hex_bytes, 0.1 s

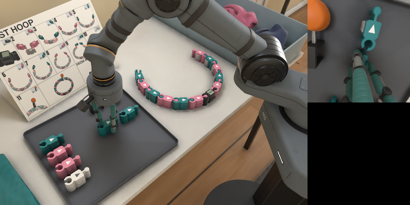R -125 735 590, -1 100 0, 100 1 9, 37. Base. Camera 766, 2 73 68, 100 -3 0

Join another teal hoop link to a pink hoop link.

8007FF7CD800800800CD1800800800
